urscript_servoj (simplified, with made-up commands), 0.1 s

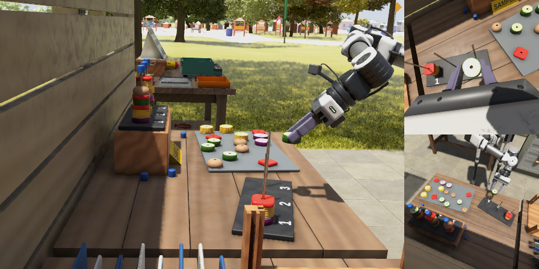R joints 52 108 -92 114 -119 84 96, 821 -40 153, 60 -36 -71, -51 -86 0, 39. Torso joints 570. Base. Camera 1359 780 403, -34 -90 -26, -94 34 3
servoj([0.9133, 1.8774, -1.6054, 1.9826, -2.0855, 1.4741, 1.6818])
rq_move(164)
set_torso([0.570])
set_base([0.000, 0.000, 0.0000])

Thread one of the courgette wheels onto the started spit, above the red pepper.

servoj([0.7445, 1.8884, -1.6060, 1.8246, -2.0558, 1.5115, 1.6634])
rq_move(170)
